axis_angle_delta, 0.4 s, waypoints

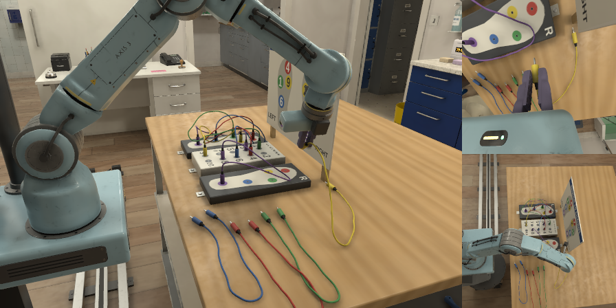R 626 -58 162, 4 35 -93, 99 -11 0, 11. Base. Camera 204 -741 480, 29 87 -41, 95 -32 0

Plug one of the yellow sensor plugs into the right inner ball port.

position: -2.1 8.6 1.1; rotation: -0.94 0.17 -0.28 26.0; gripper: 0.6
base: 0.0 0.0 0.0
